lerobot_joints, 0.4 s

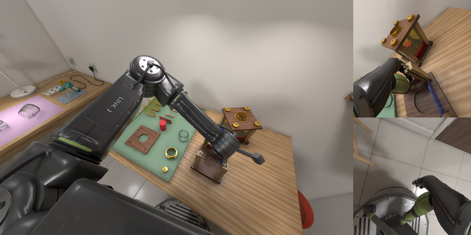R joints -35 14 -5 41 -92 8 -133, -63 -312 445, 37 52 -77, -37 -67 -64, 96, tips 15 -12 123, 21 106 124, 4 106 125, -13 107 122, -28 104 102. L joints 99 0 -117 109 51 -72 113, 402 -83 921, 0 1 -100, -99 16 0, 0, tips 15 -39 124, 24 -52 125, 6 -53 125, -10 -43 56, -22 -42 51. Torso joints 456. Base. Head 19 48. Camera 95 23 1424, 63 22 -74, 32 -95 0
{"right_j1.pos": -35.3, "right_j2.pos": 14.0, "right_j3.pos": -5.3, "right_j4.pos": 41.3, "right_j5.pos": -92.3, "right_j6.pos": 8.0, "right_j7.pos": -132.8, "right_grip.pos": 100, "right_thumb_x.pos": 15.0, "right_thumb_y.pos": -12.0, "right_thumb_z.pos": 123.1, "right_index_x.pos": 21.1, "right_index_y.pos": 105.7, "right_index_z.pos": 124.2, "right_middle_x.pos": 4.0, "right_middle_y.pos": 106.4, "right_middle_z.pos": 125.3, "right_ring_x.pos": -12.5, "right_ring_y.pos": 106.7, "right_ring_z.pos": 121.6, "right_little_x.pos": -28.1, "right_little_y.pos": 104.4, "right_little_z.pos": 102.2, "left_j1.pos": 98.9, "left_j2.pos": 0.2, "left_j3.pos": -116.8, "left_j4.pos": 108.8, "left_j5.pos": 51.4, "left_j6.pos": -72.2, "left_j7.pos": 113.0, "left_grip.pos": 0, "left_thumb_x.pos": 15.3, "left_thumb_y.pos": -39.2, "left_thumb_z.pos": 124.2, "left_index_x.pos": 24.5, "left_index_y.pos": -51.9, "left_index_z.pos": 125.4, "left_middle_x.pos": 5.7, "left_middle_y.pos": -52.7, "left_middle_z.pos": 125.2, "left_ring_x.pos": -10.4, "left_ring_y.pos": -43.0, "left_ring_z.pos": 55.7, "left_little_x.pos": -22.0, "left_little_y.pos": -42.0, "left_little_z.pos": 50.7, "t1.pos": 456.3, "forward.pos": 0.0, "left.pos": 0.0, "turn_left.pos": 0.0, "pan.pos": 18.8, "tilt.pos": 48.0}

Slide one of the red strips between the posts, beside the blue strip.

{"right_j1.pos": -35.2, "right_j2.pos": 13.9, "right_j3.pos": -5.1, "right_j4.pos": 41.2, "right_j5.pos": -91.9, "right_j6.pos": 8.1, "right_j7.pos": -133.5, "right_grip.pos": 100, "right_thumb_x.pos": 14.9, "right_thumb_y.pos": -12.0, "right_thumb_z.pos": 123.1, "right_index_x.pos": 21.1, "right_index_y.pos": 105.6, "right_index_z.pos": 124.3, "right_middle_x.pos": 3.9, "right_middle_y.pos": 106.3, "right_middle_z.pos": 125.3, "right_ring_x.pos": -12.6, "right_ring_y.pos": 106.7, "right_ring_z.pos": 121.6, "right_little_x.pos": -28.2, "right_little_y.pos": 104.3, "right_little_z.pos": 102.2, "left_j1.pos": 94.9, "left_j2.pos": 0.8, "left_j3.pos": -115.9, "left_j4.pos": 108.0, "left_j5.pos": 48.2, "left_j6.pos": -74.1, "left_j7.pos": 112.0, "left_grip.pos": 0, "left_thumb_x.pos": 18.2, "left_thumb_y.pos": -54.4, "left_thumb_z.pos": 118.8, "left_index_x.pos": 21.9, "left_index_y.pos": -43.5, "left_index_z.pos": 121.9, "left_middle_x.pos": 5.3, "left_middle_y.pos": -44.9, "left_middle_z.pos": 121.2, "left_ring_x.pos": -10.6, "left_ring_y.pos": -43.3, "left_ring_z.pos": 55.6, "left_little_x.pos": -21.5, "left_little_y.pos": -42.0, "left_little_z.pos": 50.6, "t1.pos": 456.6, "forward.pos": 0.1, "left.pos": -0.1, "turn_left.pos": 0.0, "pan.pos": 18.8, "tilt.pos": 48.0}
